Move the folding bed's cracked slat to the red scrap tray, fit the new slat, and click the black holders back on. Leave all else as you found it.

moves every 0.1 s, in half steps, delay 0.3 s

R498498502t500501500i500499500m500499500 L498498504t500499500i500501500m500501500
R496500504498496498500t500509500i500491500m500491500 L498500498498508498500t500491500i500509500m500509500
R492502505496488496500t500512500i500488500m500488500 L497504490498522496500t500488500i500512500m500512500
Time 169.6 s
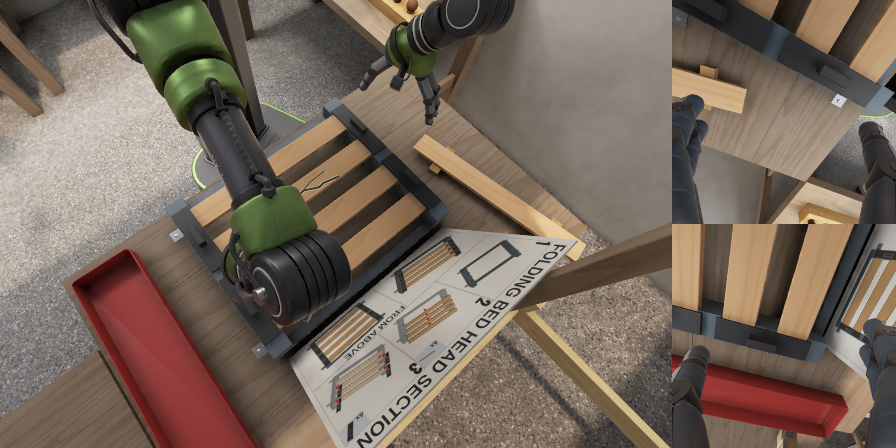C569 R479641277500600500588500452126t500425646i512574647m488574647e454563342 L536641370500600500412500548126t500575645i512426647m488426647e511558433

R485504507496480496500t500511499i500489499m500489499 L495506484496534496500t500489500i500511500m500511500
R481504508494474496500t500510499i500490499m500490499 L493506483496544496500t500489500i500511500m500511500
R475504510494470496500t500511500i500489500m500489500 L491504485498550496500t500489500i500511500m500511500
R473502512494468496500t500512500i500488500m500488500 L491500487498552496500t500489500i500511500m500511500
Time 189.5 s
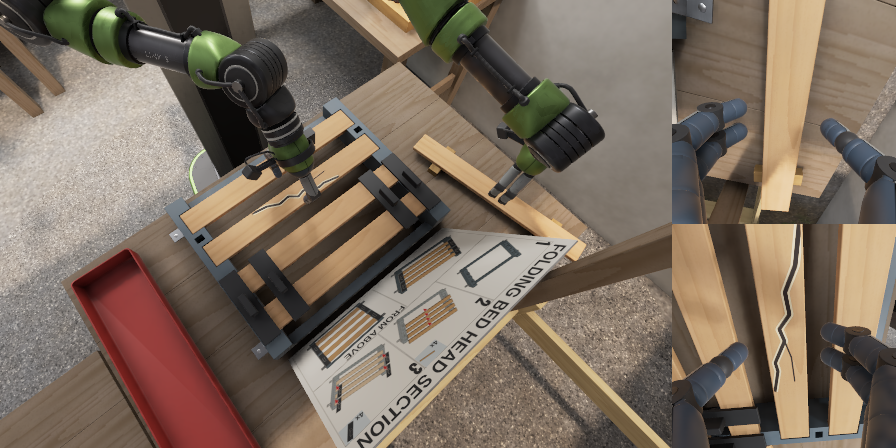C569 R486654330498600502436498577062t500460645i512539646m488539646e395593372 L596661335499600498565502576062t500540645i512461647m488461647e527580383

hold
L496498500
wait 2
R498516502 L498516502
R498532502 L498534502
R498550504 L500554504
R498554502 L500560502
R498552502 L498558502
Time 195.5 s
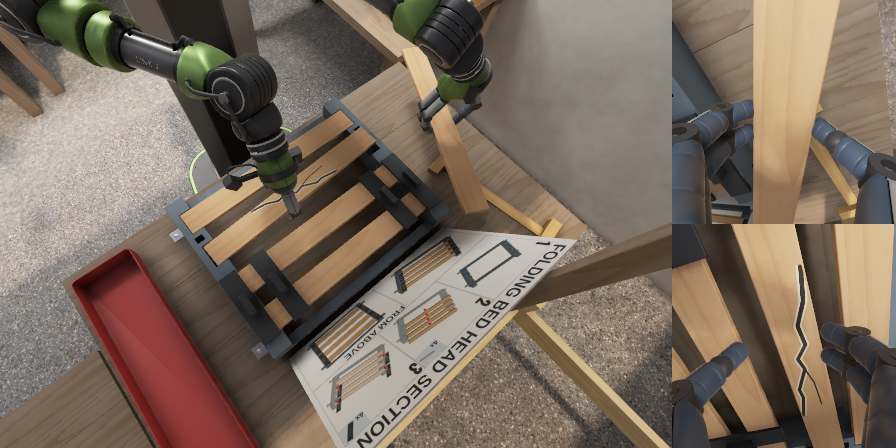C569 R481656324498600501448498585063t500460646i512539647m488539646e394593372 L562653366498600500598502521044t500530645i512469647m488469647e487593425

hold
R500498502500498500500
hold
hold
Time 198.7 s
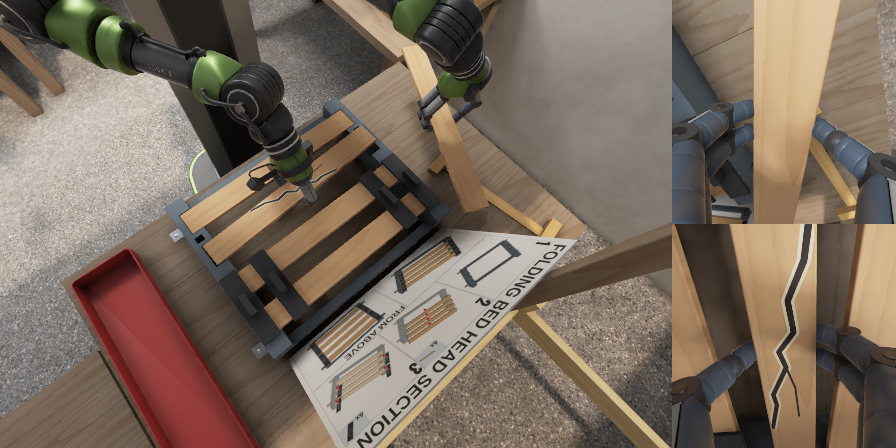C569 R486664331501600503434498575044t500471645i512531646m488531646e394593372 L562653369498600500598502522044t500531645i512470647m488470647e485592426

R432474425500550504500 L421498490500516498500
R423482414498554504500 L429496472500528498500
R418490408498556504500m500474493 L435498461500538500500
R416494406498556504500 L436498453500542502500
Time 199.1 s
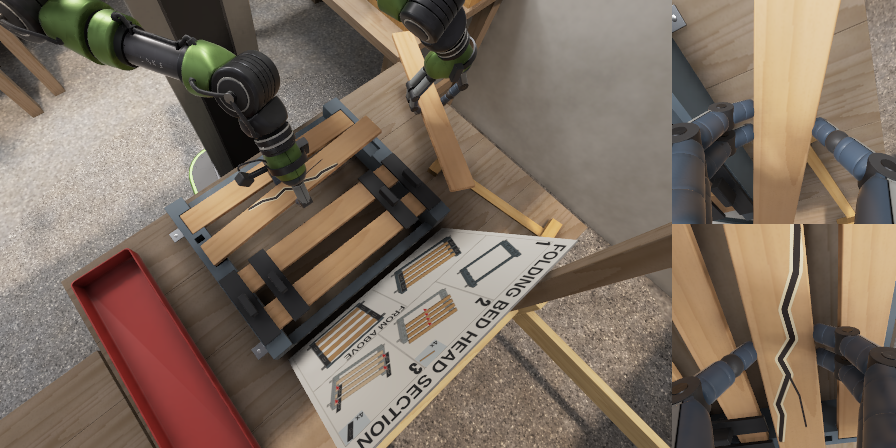C569 R483657327502600504445498583044t500471645i512531646m488533647e392593373 L555653379498600499598502521044t500531645i512470647m488470647e477590434

R414498407500556504500i500483496m500470492 L432500447500544502500
R412498407500558504500t500521493i500484495m500471492 L429498442500544500500
R420496408500556502500t500512496i500489497m500488497 L423498438500544500500
R425496412498554502500t500489508i500506505m500509506 L423498438500542500500
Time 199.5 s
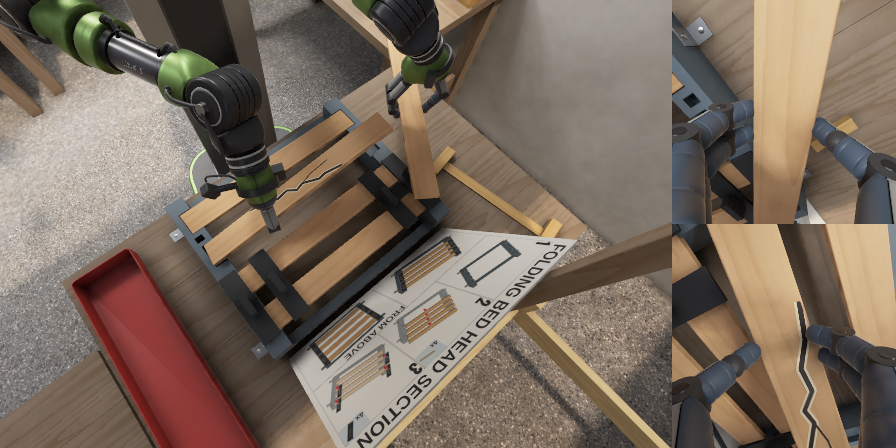C569 R473653314503600503470498595042t500472644i512526646m488536647e392593373 L545653374498600500600502504044t500531645i512470647m488470647e476588442

R445498436498540502500t500489509i500506506m500508507 L440500455498532502500
R514500519500490500500t500492507i500504505m500505505 L515496509500492500500t500473491i500520494m500520494
R531500540t500500502i500498501m500498501
Rt500504500i500495500m500496500
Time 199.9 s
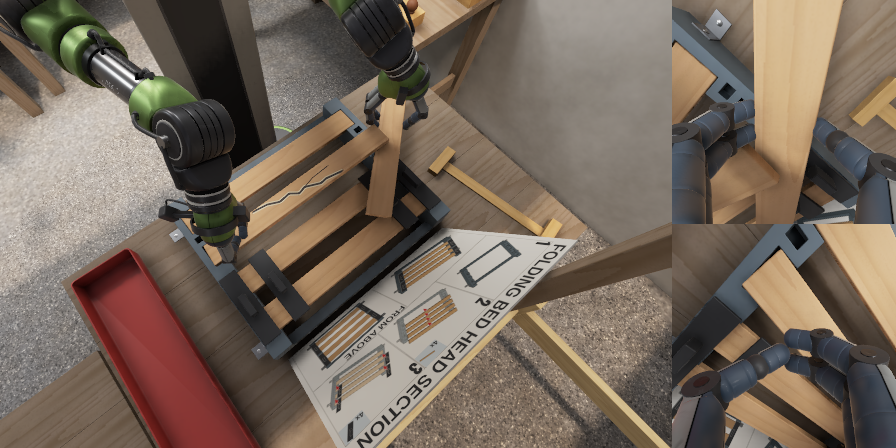C569 R460653299502600503500497600000t500494639i512510642m488508642e394593372 L533653365499600502598502479044t500531645i512471646m488471647e481588446

Rt500505500i500494500m500495500
Rt500505500i500495500m500496500 L504498506
Rt500505500i500495500m500495500
Rt500500501i500500499m500501500
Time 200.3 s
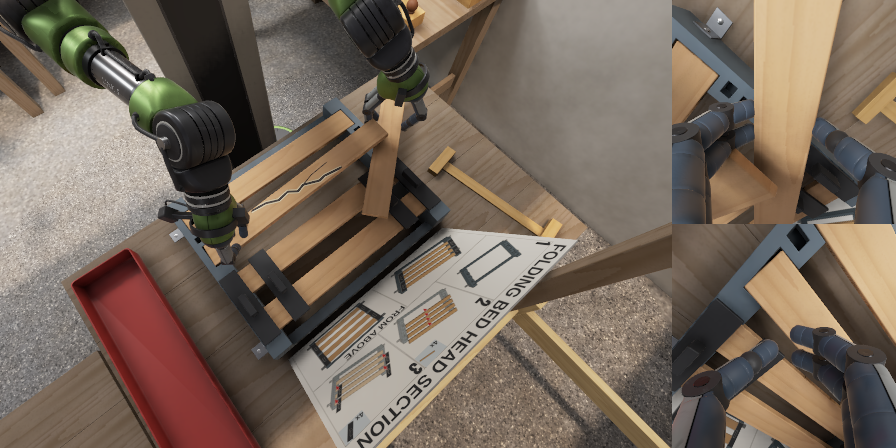C569 R461653301502600503497497600009t500487645i512513647m488512646e393593372 L535653365499600502598502482044t500531645i512470646m488470646e481588445

R509498511500492498500t500488500i500511500m500511500
R522494528500482494500t500479500i500520500m500520500
R542490549499470490500t500476500i500522501m500522501
R555486564501460488500t500478500i500522500m500522500
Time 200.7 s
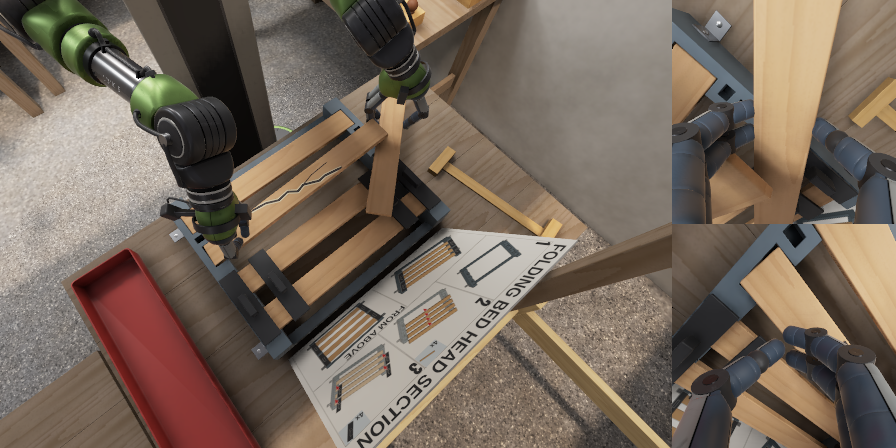C569 R462653302502600503495497600000t500492646i512508647m488508646e393593373 L535653366499600502598502483044t500531645i512470646m488470647e480588445

R564484571501454486500
R568484577501452486500
R569484579501450484500
R571482579501450484500
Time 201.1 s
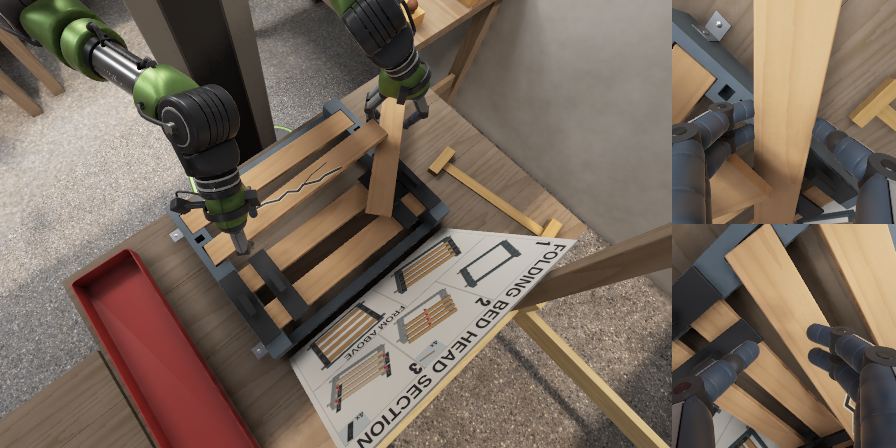C569 R467652307505600503483498598047t500467646i512531647m488531647e391593374 L535653366499600502598502483044t500531645i512470646m488470647e480588445

R564484571501454484500i500501500
R555486562501460486500
R538490543501472490500
R520494526
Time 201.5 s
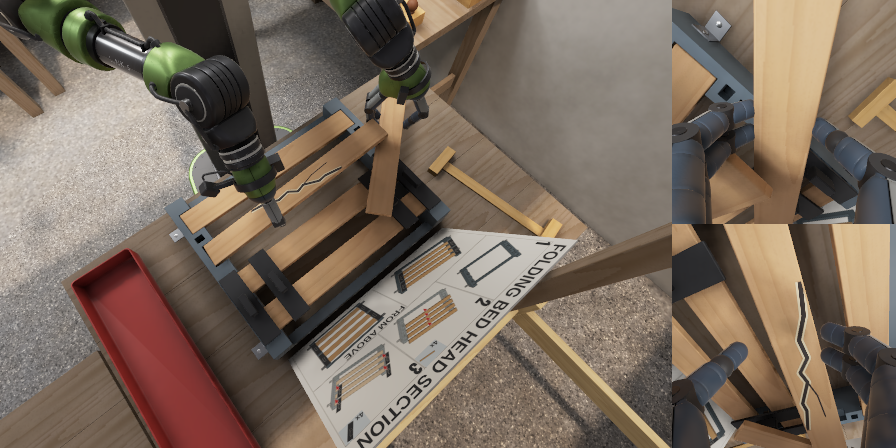C569 R478650319512599506457500590062t500460646i512539647m488539647e389593375 L535653366499600502598501483044t500531645i512470646m488470647e480588445

hold
hold
hold
hold
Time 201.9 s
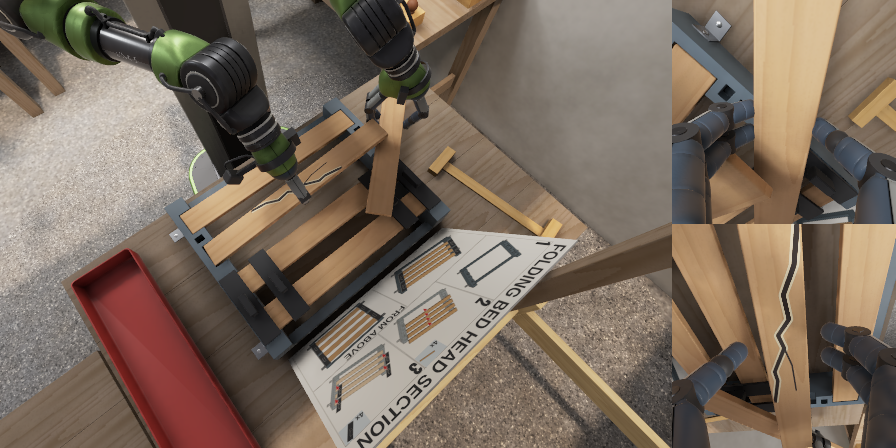C569 R485648327516598508442503581063t500460646i512539647m488539647e388593375 L535653366499600502598501483044t500531645i512470646m488470647e481588445

hold
hold
R498500500
R498500498
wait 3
R502516502
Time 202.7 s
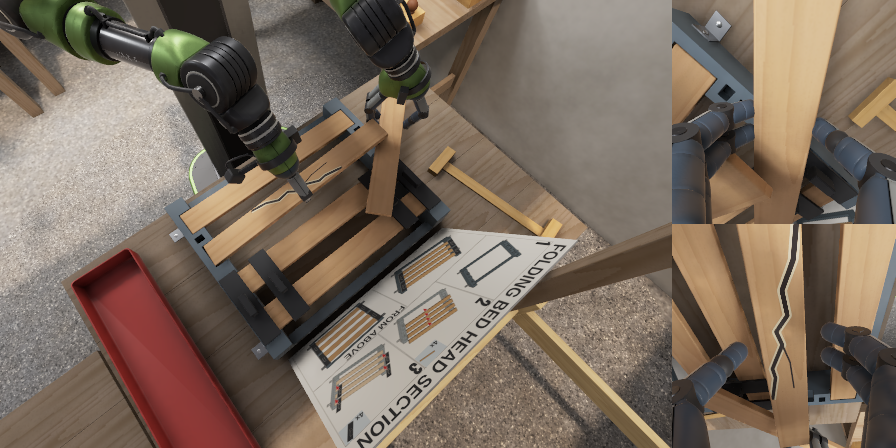C569 R485648328517598509441503581063t500460646i512539647m488539647e388593375 L535653366499600502598501483044t500531645i512470646m488470647e480588445

R506534502
R508548501500498500500
R508550501
R506536502
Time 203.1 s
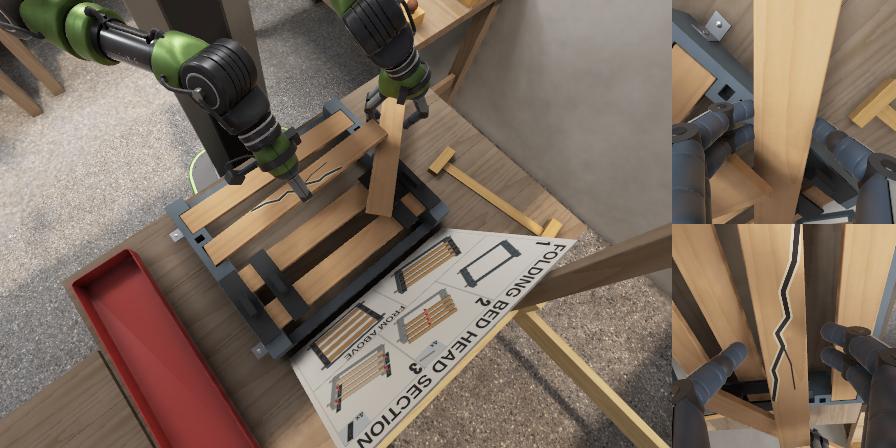C569 R486649328516598509441502581063t500460646i512539647m488539647e388593375 L535653366499600502598501483044t500531645i512470646m488470647e480588445

hold
hold
hold
R498500500
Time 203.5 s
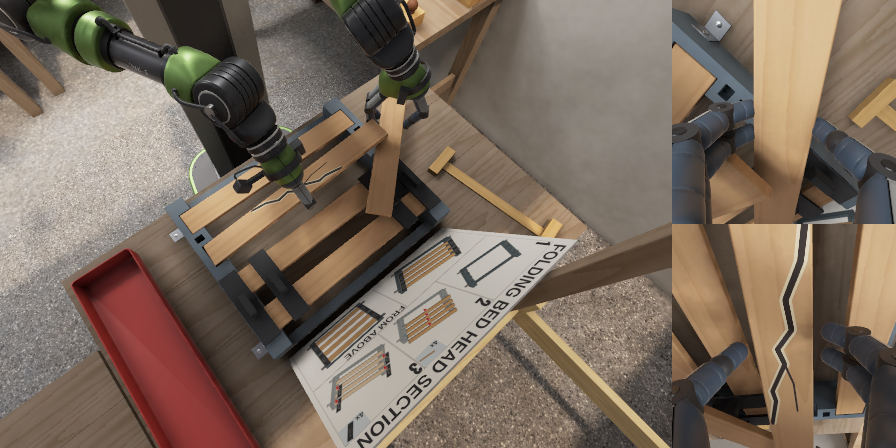C569 R487656328516598509440502580063t500460646i512539647m488539647e390593374 L535653366499600502598502483044t500531645i512470646m488470647e480588445

hold
Rt500504500i500496500m500496500
Rt500505500i500495500m500495500
Rt500505500i500495500m500495500
Rt500505500i500495500m500495500
Rt500505500i500495500m500495500
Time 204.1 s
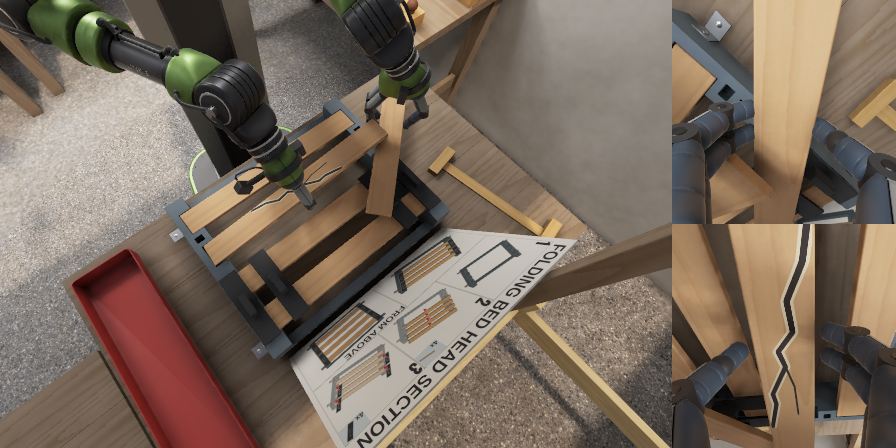C569 R487657328516598509440502580059t500461646i512538647m488538647e390593374 L535653366499600502598502483044t500531645i512470646m488470647e480588445

Rt500506500i500495500m500495500
Rt500506500i500499500m500495500
Rt500506498i500496499m500496499
Rt500515495i500488497m500489497
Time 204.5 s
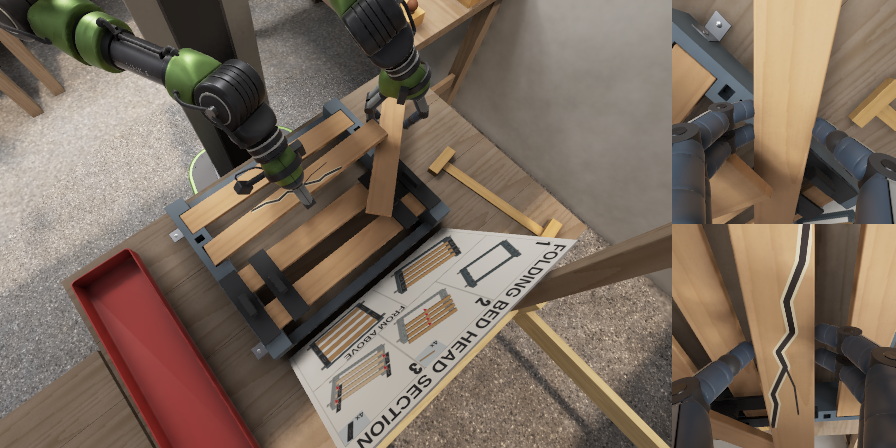C569 R487657328516598509440502580048t500467646i512532647m488532647e390593374 L535653366499600502598501483044t500531645i512470646m488470647e480588445

Rt500524491i500480495m500481495
Rt500526491i500479495m500480495
Ri500479494m500479494
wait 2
R500498502 L500498504
R502494504 L499498516
R509490509 L501498534
R517482515 L507498556
R526476522 L511498567
